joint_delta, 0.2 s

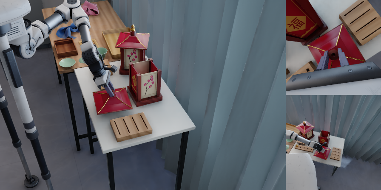R joints -19 99 101 139 117 69 -78, 507 -306 106, 27 -30 -91, -75 -66 0, 29. Torso joints 630. Camera -260 -1274 1090, 55 54 -63, 71 -71 1

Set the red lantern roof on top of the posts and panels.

R484546421505407508523471 T499
